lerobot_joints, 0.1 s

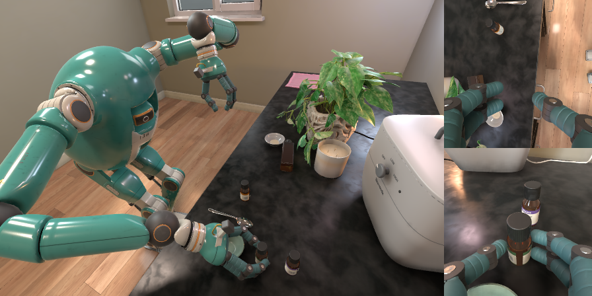R joints 45 84 -30 103 -140 21 -48, 646 -376 32, 84 22 -50, 27 -96 3, 27, tips 0 -22 145, 12 23 147, -12 22 146. L joints 123 47 -58 111 -90 93 -99, 466 -26 223, 26 -23 -94, -94 17 -30, 34, tips 0 26 145, 12 -25 147, -12 -25 146. Torso joints 346. Camera 675 -627 552, -27 74 -62, 96 28 -8
{"right_j1.pos": 44.7, "right_j2.pos": 84.2, "right_j3.pos": -30.1, "right_j4.pos": 102.8, "right_j5.pos": -139.8, "right_j6.pos": 20.7, "right_j7.pos": -47.6, "right_grip.pos": 21, "right_thumb_x.pos": 0.0, "right_thumb_y.pos": -21.5, "right_thumb_z.pos": 145.1, "right_index_x.pos": 11.5, "right_index_y.pos": 22.6, "right_index_z.pos": 146.8, "right_middle_x.pos": -11.5, "right_middle_y.pos": 22.3, "right_middle_z.pos": 145.8, "left_j1.pos": 122.5, "left_j2.pos": 46.6, "left_j3.pos": -57.6, "left_j4.pos": 111.2, "left_j5.pos": -90.5, "left_j6.pos": 93.1, "left_j7.pos": -99.2, "left_grip.pos": 27, "left_thumb_x.pos": 0.0, "left_thumb_y.pos": 25.8, "left_thumb_z.pos": 145.1, "left_index_x.pos": 11.5, "left_index_y.pos": -25.5, "left_index_z.pos": 146.5, "left_middle_x.pos": -11.5, "left_middle_y.pos": -25.3, "left_middle_z.pos": 146.3, "t1.pos": 346.2}

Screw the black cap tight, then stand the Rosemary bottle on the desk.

{"right_j1.pos": 44.7, "right_j2.pos": 85.2, "right_j3.pos": -30.4, "right_j4.pos": 103.2, "right_j5.pos": -139.3, "right_j6.pos": 20.4, "right_j7.pos": -47.9, "right_grip.pos": 41, "right_thumb_x.pos": 0.0, "right_thumb_y.pos": -37.0, "right_thumb_z.pos": 145.1, "right_index_x.pos": 11.5, "right_index_y.pos": 36.2, "right_index_z.pos": 146.9, "right_middle_x.pos": -11.5, "right_middle_y.pos": 35.9, "right_middle_z.pos": 146.8, "left_j1.pos": 122.5, "left_j2.pos": 46.6, "left_j3.pos": -57.6, "left_j4.pos": 111.2, "left_j5.pos": -90.5, "left_j6.pos": 93.1, "left_j7.pos": -99.2, "left_grip.pos": 27, "left_thumb_x.pos": 0.0, "left_thumb_y.pos": 25.6, "left_thumb_z.pos": 145.2, "left_index_x.pos": 11.5, "left_index_y.pos": -25.5, "left_index_z.pos": 146.5, "left_middle_x.pos": -11.5, "left_middle_y.pos": -25.0, "left_middle_z.pos": 146.2, "t1.pos": 346.2}
